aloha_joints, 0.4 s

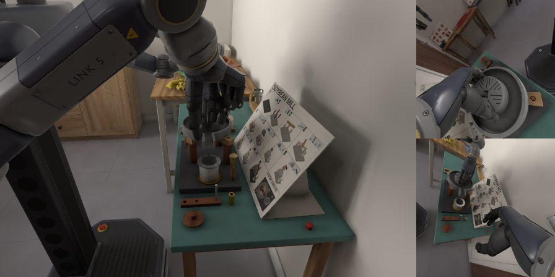R joints 74 93 -57 85 115 -94 -36, 442 -329 1099, 0 0 -100, 55 83 0, 54, tips 15 12 124, 23 81 126, 6 81 125, -10 40 66, -21 39 60. L joints 35 68 -67 87 95 -89 -58, 460 77 918, 6 1 -100, 26 97 2, 94, tips 14 8 124, 21 -100 125, 4 -101 125, -12 -96 122, -28 -105 102. Torso joints 517. Base. Camera 414 -720 1301, 6 86 -51, 100 -7 -1
[0.619, 1.195, -1.176, 1.514, 1.665, -1.548, -1.019, 0.97, 0.014, 0.008, 0.124, 0.021, -0.100, 0.125, 0.004, -0.101, 0.125, -0.012, -0.096, 0.122, -0.028, -0.105, 0.102, 1.293, 1.626, -0.992, 1.485, 2.015, -1.647, -0.627, 0.56, 0.015, 0.012, 0.124, 0.023, 0.081, 0.126, 0.006, 0.081, 0.125, -0.010, 0.040, 0.066, -0.021, 0.039, 0.060, 0.517, 0.000, 0.000, 0.000]

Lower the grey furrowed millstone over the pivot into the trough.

[0.621, 1.185, -1.181, 1.515, 1.657, -1.543, -1.025, 0.93, 0.013, 0.009, 0.124, 0.021, -0.101, 0.125, 0.004, -0.102, 0.126, -0.012, -0.097, 0.122, -0.028, -0.106, 0.101, 1.292, 1.625, -0.993, 1.485, 2.015, -1.646, -0.627, 0.56, 0.015, 0.012, 0.124, 0.023, 0.081, 0.126, 0.006, 0.081, 0.125, -0.010, 0.040, 0.066, -0.021, 0.039, 0.059, 0.517, 0.000, 0.000, 0.000]
